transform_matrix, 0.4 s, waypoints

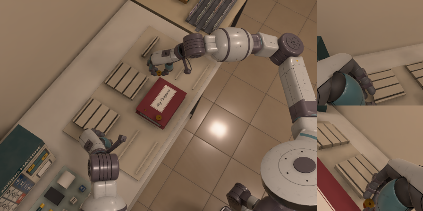R 807 -161 93, 0 0 -100, 89 46 0, 16, tips 22 39 153, 34 76 155, 9 76 154. L 739 260 207, -2 -46 -89, -99 -14 9, 17, tips 21 -39 153, 30 -76 155, 6 -76 155. Base. Camera 413 494 1386, 20 -37 -91, -76 -64 9
right matrix: -0.456 0.890 -0.001 0.807 0.890 0.456 -0.003 -0.161 -0.003 -0.003 -1.000 0.093; gripper: 0.016; thumb: 0.022 0.039 0.153; index: 0.034 0.076 0.155; middle: 0.009 0.076 0.154
left matrix: 0.171 -0.985 -0.017 0.739 -0.875 -0.144 -0.462 0.260 0.453 0.094 -0.887 0.207; gripper: 0.017; thumb: 0.021 -0.039 0.153; index: 0.030 -0.076 0.155; middle: 0.006 -0.076 0.155
base: 0.000 0.000 0.000

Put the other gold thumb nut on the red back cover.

right matrix: -0.805 0.593 -0.001 0.781 0.593 0.805 0.000 -0.096 0.001 -0.001 -1.000 0.097; gripper: 0.002; thumb: 0.023 0.049 0.150; index: 0.033 0.069 0.153; middle: 0.009 0.071 0.152
left matrix: 0.171 -0.985 -0.018 0.739 -0.876 -0.144 -0.461 0.260 0.452 0.095 -0.887 0.207; gripper: 0.016
